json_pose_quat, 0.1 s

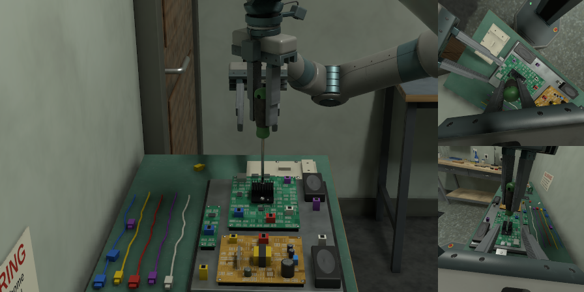R 554 -35 145, -3 88 -47, 100 4 0, 60. L 539 34 187, 0 1 -100, -75 66 0, 33. Base. Camera 497 1234 629, 10 -92 -39, -99 -10 -2
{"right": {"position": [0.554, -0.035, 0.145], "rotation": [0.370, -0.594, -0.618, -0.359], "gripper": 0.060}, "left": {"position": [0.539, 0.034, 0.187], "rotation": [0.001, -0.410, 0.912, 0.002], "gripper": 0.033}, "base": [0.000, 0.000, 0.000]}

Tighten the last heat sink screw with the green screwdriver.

{"left": {"position": [0.539, 0.035, 0.184], "rotation": [0.003, -0.408, 0.913, 0.005], "gripper": 0.023}}
